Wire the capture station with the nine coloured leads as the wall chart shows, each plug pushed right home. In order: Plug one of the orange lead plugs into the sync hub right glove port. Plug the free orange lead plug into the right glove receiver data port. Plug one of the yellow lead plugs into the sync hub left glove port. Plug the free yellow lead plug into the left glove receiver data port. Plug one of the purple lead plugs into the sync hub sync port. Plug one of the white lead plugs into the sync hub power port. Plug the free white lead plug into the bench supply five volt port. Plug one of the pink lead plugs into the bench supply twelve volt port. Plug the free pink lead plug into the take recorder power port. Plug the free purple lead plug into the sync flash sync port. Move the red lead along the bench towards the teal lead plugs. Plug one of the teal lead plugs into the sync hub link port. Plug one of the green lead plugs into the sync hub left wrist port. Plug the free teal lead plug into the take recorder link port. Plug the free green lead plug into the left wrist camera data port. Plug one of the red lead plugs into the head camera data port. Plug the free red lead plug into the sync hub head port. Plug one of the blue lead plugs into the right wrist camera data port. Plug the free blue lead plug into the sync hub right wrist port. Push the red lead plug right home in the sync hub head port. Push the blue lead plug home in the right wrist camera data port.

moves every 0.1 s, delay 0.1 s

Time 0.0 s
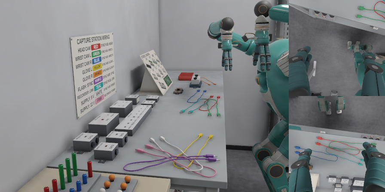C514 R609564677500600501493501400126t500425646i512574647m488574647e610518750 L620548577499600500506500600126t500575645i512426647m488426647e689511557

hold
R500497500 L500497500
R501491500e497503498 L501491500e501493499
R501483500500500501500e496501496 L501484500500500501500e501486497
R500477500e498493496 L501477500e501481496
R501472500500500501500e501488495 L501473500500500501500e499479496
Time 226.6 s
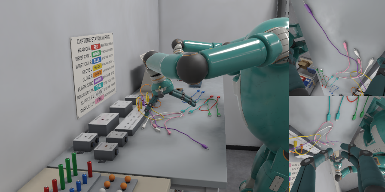C514 R540574641502567426594473478019t500481646i512517646m488517647e612544692 L516587542531592523406526522126t500602626i512398629m488398628e533532463

R476515453500492499500 L483471452519494495500
R476515454500492499500 L483472451518494495500
R475514454500492499500 L483473453518494495500
R475514454500492499500 L486477460518494495500
R476514453500492499500 L489483468516495495500
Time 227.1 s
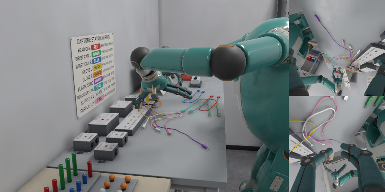C514 R526582612517567427596471495019t500481646i512517646m488517647e590551678 L508570515531574560405525519126t500602626i512398629m488398628e550525441

R476514453500493499500 L493489480511496497500
R476514455501493499500 L496495491507497498500
R479512461501492500500
R483510468500493500500 L500500500
R489507479500495499500
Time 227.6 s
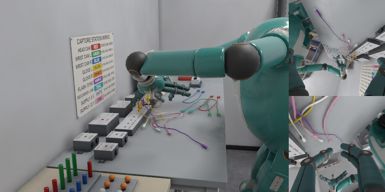C514 R516589591528567431595469509019t500481646i512517646m488517647e571552657 L507568512531567567405525519126t500602626i512398629m488398628e554525438

R494504489500496500500
R498501496
hold
R500500500500500500500 L500500500
hold
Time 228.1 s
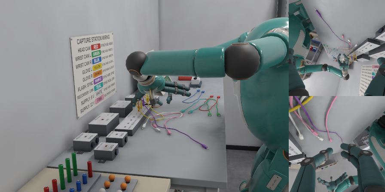C514 R515590589530567432594469511019t500481646i512517646m488517647e569551653 L507568512531567567405525519126t500602626i512398629m488398628e554525438

hold
B500501500
B500505501
B500513503
B500520504
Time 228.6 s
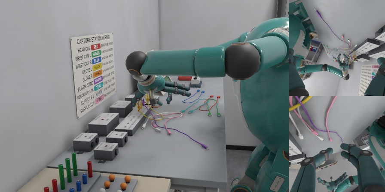C514 R515590587530567432594469512019t500481646i512517646m488517647e567551650 L507568509530568567405525518126t500602626i512398629m488398628e554525435

L499501497501500500500 B500526505
B501528506
B501527506
B500522505
B500514503
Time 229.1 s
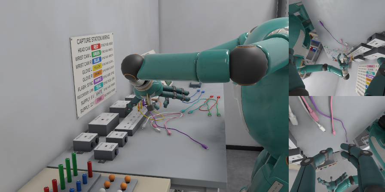C514 R510590570532567433594469514019t500481646i512517646m488517647e562551635 L503568492529567568405525516126t500602626i512398629m488398628e553525420

hold
hold
hold
hold
hold
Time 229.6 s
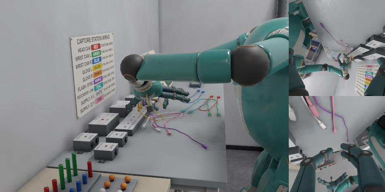C514 R510590569532567433594469514019t500481646i512517646m488517647e561551634 L503568492529567568404525516126t500602626i512398629m488398628e553525419

hold
hold
hold
R498507500
R494516501
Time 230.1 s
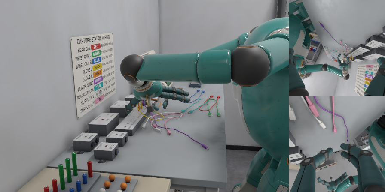C514 R509591569532567433594469514019t500481646i512517646m488517647e561552633 L503568491529567568404525516126t500602626i512398629m488398628e553525419

R491526502
R488532502
R490529502
R494519501
R497510501
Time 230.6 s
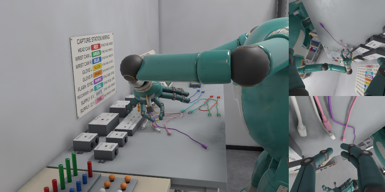C514 R505605570532567433594469514019t500481646i512517646m488517647e558554624 L503568491529567568404525516126t500602626i512398629m488398628e552525419

hold
hold
hold
R501504499
R502509497
R503514496500501500500
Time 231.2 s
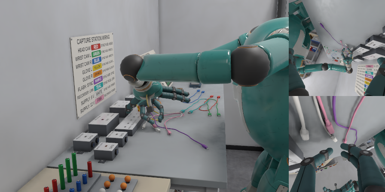C514 R505607569532567433594469514019t500481646i512517646m488518647e558554623 L503568491529567568404525516126t500602626i512398629m488398628e552525419

R503516497
R502514498
R501510498
R501508499
R501507500501500500500
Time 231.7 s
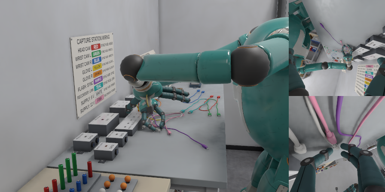C514 R505613568531567432594470513018t500483645i512517646m488518647e559557621 L503568491529567568404525516126t500602626i512398629m488398628e553525419

R502507500
Rt500497501
R503506501t500496502
Rt500495502
Rt500500502i500496500m500496500
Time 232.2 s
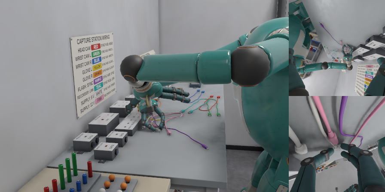C514 R505613568530567432595471513016t500484644i512517646m488517647e559557621 L503568491529567568405525516126t500602626i512398629m488398628e552525419

Rt500502501m500495500
Ri500495500m500495500
Rt500502501i500495500m500495500
Rt500502501m500495500
Rt500503501i500495500m500495500
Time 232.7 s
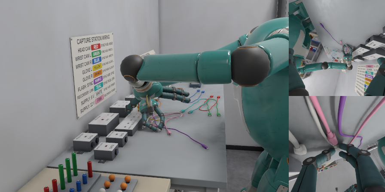C514 R506613568531567432594470513007t500488645i512513647m488511647e559557621 L503568491529567568404525516126t500602626i512398629m488398628e552525419

Rt500498501i500499500m500495500
Ri500500499m500495500
Rt500510495i500491496m500492496
Rt500521489i500482492m500485491
Rt500528483i500475489m500481488
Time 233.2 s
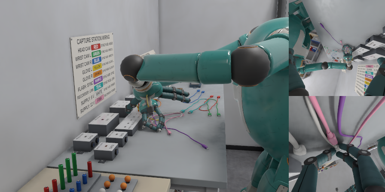C514 R506614568531567433594469513000t500492643i512513646m488501644e559557621 L503568491529567568404525516126t500602626i512398629m488398628e552525419

R501502501t500524485i500474488m500485491
R501497501t500523486
R502489502501499501500m500488493
R502481503502499503500t500520488i500475488m500490494
R503478505505497506500t500514493i500479491m500494497
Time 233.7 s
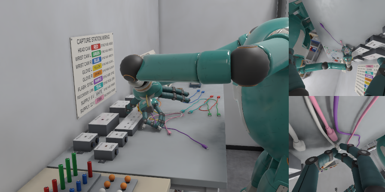C514 R506609569530569434595471513000t500494643i512514647m488498642e560556626 L503568491529567568404525516126t500602626i512398629m488398628e553525419

R505479509509494510500t500508496i500483493m500498499
R508480512512492514500t500507497i500485494m500499500
R510481514515490516500
R510481515516489518500
R510481514516489518500
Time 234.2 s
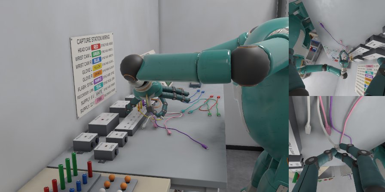C514 R510597577514590460596497526000t500493644i512513647m488500643e563548641 L503568491529567568404525516126t500602626i512398629m488398628e553525419

R511482514516490518500
R510482515516490518500e509484519
R509484516516489517500
R506486516516489517500
R502487518516490518500
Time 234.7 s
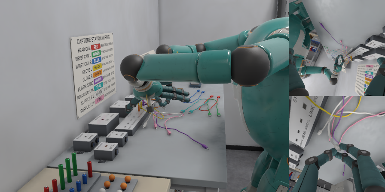C514 R514589585488598485587517545000t500493644i512513647m488500643e568538651 L503568491529567568404525516126t500602626i512398629m488398628e553525419

R499490520516490518500
R496493521516490517500
R493494521516490517500
R491496521515490517500
R490500519514491516500
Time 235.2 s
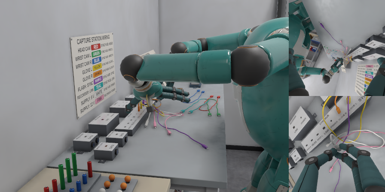C514 R510585597455589507568529567000t500493644i512513647m488500643e573533658 L503568491529567568404525516126t500602626i512398629m488398628e553525419

R485507517512493514500
R479514514510494511500t500511495i500482492m500495497
R476519510507495508500t500514493i500480491m500493496
R477521507505496506500t500517491i500477489m500491495
R483516505504498505500t500514493i500480491m500494497
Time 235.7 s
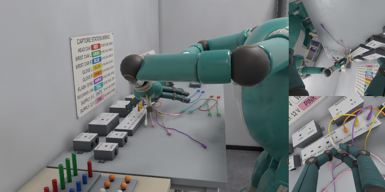C514 R498592604437577515554529579000t500493644i512513646m488499643e574538658 L503568491529567568404525516126t500602626i512398629m488398628e553525419

R490510503503499503500t500513494
R495505501t500510496i500483493m500497499
Rt500508497i500484494m500499500
R500500500500500501500
Rm500498499
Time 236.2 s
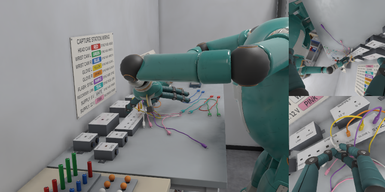C514 R495595604435574516552528581000t500492644i512513647m488500643e573540657 L503568491529567568404525516126t500602626i512398629m488398628e553525419

hold
hold
hold
hold
hold
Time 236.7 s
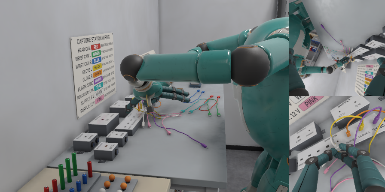C514 R495595604435574516552529581000t500492644i512513647m488500643e574540657 L503568491529567568404525516126t500602626i512398629m488398628e553525419

hold
hold
R499500500
R495502501500500501500
R489504503500500502500t500510496i500483493m500497499
